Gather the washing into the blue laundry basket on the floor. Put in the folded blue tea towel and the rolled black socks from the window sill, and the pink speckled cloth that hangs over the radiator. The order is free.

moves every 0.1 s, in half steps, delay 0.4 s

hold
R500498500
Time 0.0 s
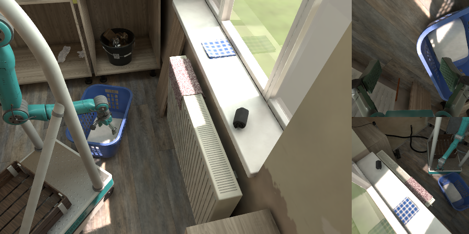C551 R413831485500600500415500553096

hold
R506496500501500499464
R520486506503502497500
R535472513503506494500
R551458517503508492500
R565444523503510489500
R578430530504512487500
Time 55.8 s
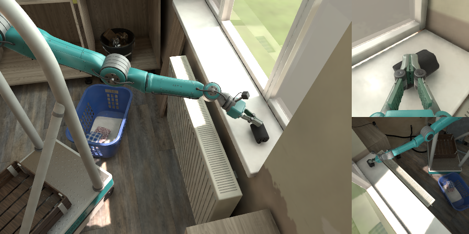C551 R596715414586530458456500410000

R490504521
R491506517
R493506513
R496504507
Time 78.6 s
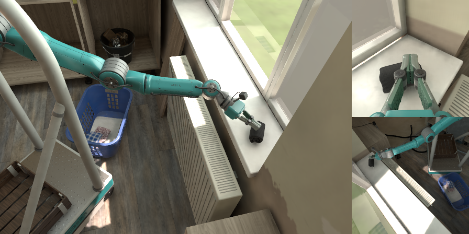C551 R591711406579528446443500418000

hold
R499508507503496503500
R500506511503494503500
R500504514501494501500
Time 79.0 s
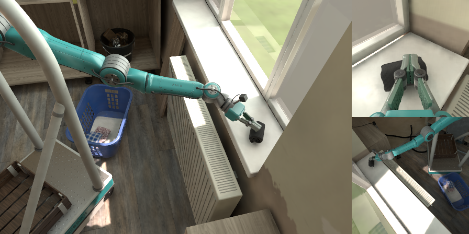C551 R592714407580527447445500417000

R500504517501494501500
R503504520500492503500
R503504520499492501500
R500502517500494500500
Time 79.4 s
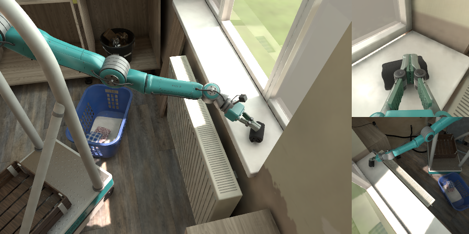C551 R593715408581528449447500415000

R499502510
R497502503
hold
hold
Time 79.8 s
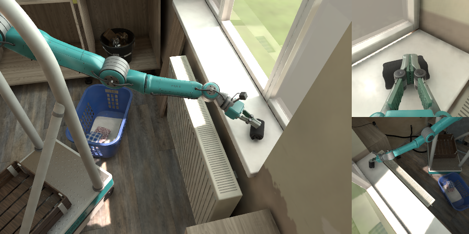C551 R594715413584528453452500413000

hold
hold
hold
hold
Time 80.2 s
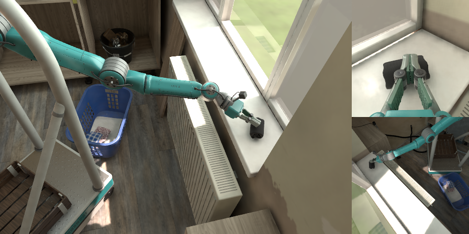C551 R594715414584528455453500412000

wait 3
R497504506
R497506511
R496504516
R494504517
R494504523
R493504524
R491502523
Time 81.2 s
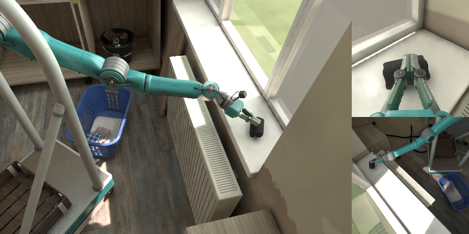C551 R594715415585528455453500412000

R491502520
R494502511
hold
hold
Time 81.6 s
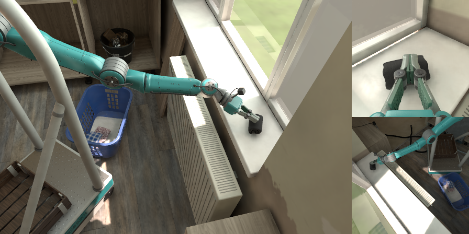C551 R593715420585528455453500412000

hold
hold
R496502504
R494504511
R491504520
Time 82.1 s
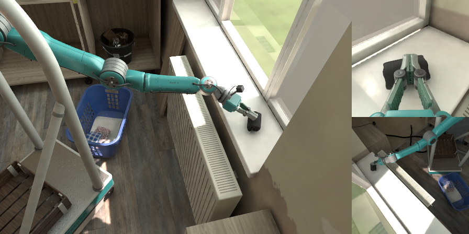C551 R593715423584528455453500412000

R490504527
R488504531
R487504532
R488504531
R488504528
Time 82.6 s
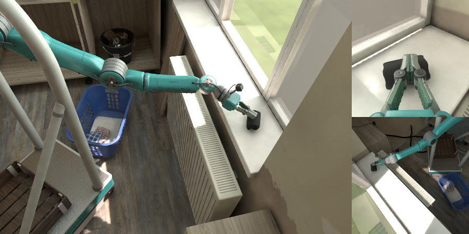C551 R592715426585528455453500412000

R490502521
R493502513
R496498504
R497492500
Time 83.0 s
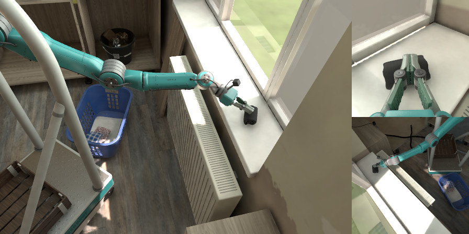C551 R590716433585528455453500412000

R497484500
R494478503500500500540
R483482506501498501540
R470488510501498501540
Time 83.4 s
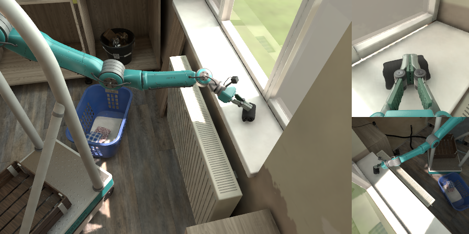C551 R589716436584528455453500412000

R460498517501492504540
R459504521504486507540
R467512515504484507540
R479518510503484509540
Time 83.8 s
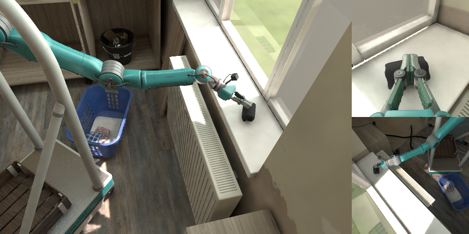C551 R588712437585529455453500412001

R487524504503488509529
R493522501503492506500
R497514500501496501500
hold
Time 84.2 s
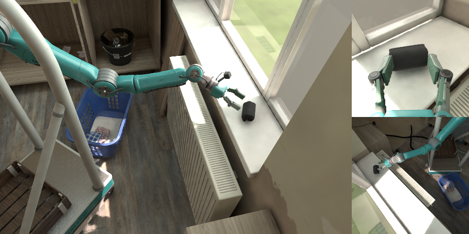C551 R579714441587535465463500407075

hold
hold
R511504492500496500500
R527510485500492500500
